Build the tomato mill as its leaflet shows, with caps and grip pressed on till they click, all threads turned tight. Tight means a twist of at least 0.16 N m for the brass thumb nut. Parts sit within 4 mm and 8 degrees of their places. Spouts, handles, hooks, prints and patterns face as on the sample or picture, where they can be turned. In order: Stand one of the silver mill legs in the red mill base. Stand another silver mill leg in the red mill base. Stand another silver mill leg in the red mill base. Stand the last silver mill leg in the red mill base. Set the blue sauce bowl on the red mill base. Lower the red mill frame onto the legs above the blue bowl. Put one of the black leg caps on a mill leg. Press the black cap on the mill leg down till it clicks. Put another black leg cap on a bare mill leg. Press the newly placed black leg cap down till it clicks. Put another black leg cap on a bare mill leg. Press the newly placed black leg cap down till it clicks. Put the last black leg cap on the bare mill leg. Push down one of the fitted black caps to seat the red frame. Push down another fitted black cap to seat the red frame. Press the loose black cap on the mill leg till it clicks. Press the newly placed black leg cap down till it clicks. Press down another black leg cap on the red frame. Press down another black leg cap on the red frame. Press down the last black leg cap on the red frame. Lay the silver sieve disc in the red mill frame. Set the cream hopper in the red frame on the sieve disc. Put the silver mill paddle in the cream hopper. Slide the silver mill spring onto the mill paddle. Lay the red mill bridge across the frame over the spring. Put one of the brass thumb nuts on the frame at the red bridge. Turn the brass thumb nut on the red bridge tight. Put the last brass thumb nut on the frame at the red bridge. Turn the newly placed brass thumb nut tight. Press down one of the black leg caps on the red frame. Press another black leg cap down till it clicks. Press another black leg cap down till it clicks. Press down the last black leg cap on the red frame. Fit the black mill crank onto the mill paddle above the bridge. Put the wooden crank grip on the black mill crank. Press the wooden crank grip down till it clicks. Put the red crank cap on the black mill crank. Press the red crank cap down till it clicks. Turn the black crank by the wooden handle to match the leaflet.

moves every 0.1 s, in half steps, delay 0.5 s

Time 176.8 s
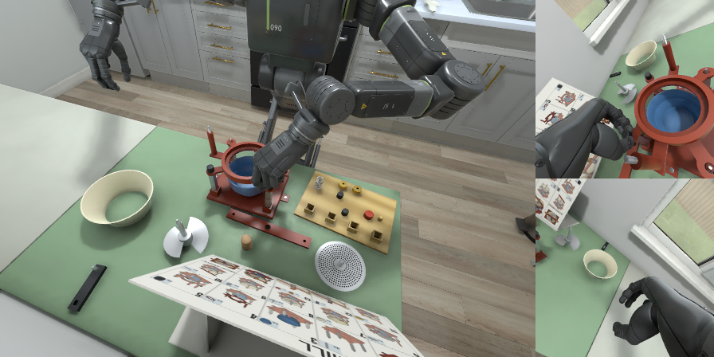C550 R402583402500600500467500406034t515522624i524571625m507571625r490540566l478539560e388542501 L503608339499600500590501544007t516465624i524445625m506441625r490458560l478460554e600566372

Lt500501500i500499500m500499500l500501501
Lt500502500i500498500
Lt500502500i500498500m500498500
Lt500502500i500497500m500498500
Lt500505500i500492500m500495500r500500501l501500501
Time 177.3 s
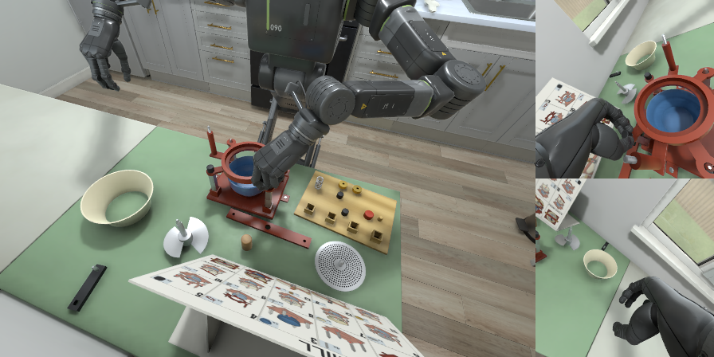C550 R402583402500600500467500406034t515522624i524571625m507571625r490540566l478539560e388542501 L503608339499600500590501544007t516465624i523446625m506441626r490458559l478459553e600566372

Lt500507500i500488500m500492499r500502503l501501502
Lt500505500i500491500m500495499r500502504l501501504
Lt499503500l500501504
Lr500501503l500500504
Lr500500502l500500502
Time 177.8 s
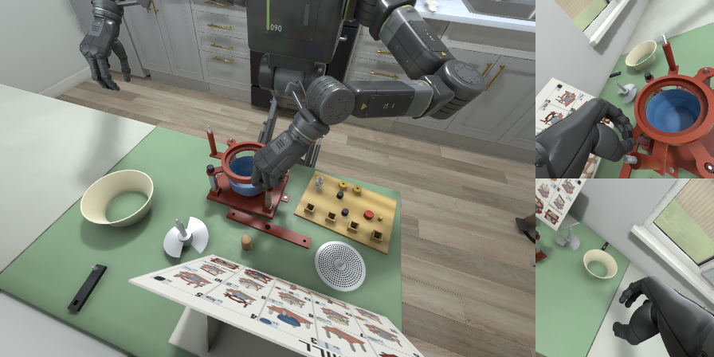C550 R402583402500600500467500406034t515522624i524571625m507571625r490540566l478539560e388542501 L503608339499600500590501544014t516469624i524442625m506438626r490458559l478460554e600566372

L502496501m501500500r500500502
L502488501
L502478501r500500502
L502470501
L504472500
L504480500
